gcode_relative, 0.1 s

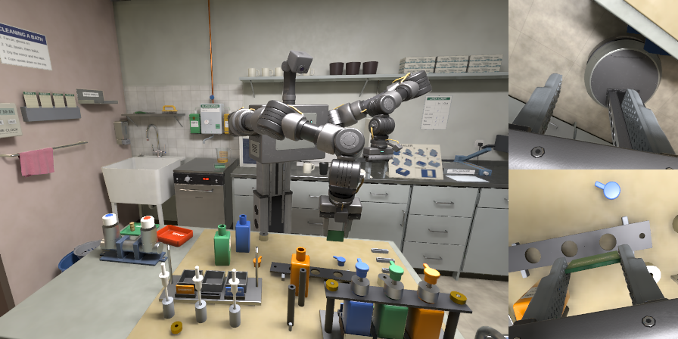R 613 -132 177, -23 14 -96, 51 86 0, 49. L 399 235 262, 0 0 -100, -18 -98 0, 60. Base. Camera 1168 -608 553, -90 34 -25, 36 93 0

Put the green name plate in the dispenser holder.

T1 G91 G1 X-0.5 Y0.0 Z-0.3 A0.0 B0.0 C0.0 S39.0
M100 (base) 0.0 0.0 -2.5
